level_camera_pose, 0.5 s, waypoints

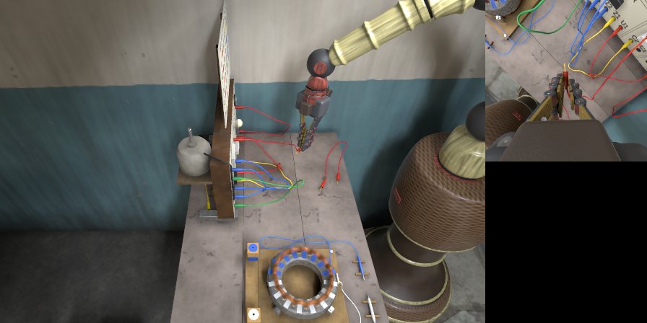R 182 765 801, -10 98 -15, -74 3 67, 9. Base. Camera 984, -2 73 69, 100 3 0
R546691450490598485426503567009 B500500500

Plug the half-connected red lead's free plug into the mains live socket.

R517689445483598489487508599000
